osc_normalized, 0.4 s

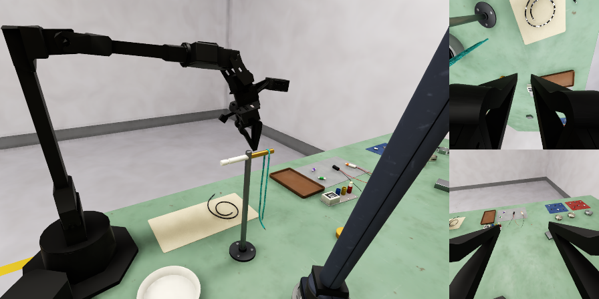R 266 -486 321, 78 48 -40, 52 -85 -1, 66. L 276 131 205, 2 -33 -94, 96 25 -7, 18. Camera -309 131 439, 91 11 -39, 13 -99 2

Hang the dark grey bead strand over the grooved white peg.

[0.000, 0.000, 0.000, 0.000, 0.000, 0.000, -1.00, 0.140, 0.017, -0.266, 0.072, 0.028, 0.429, 0.46]
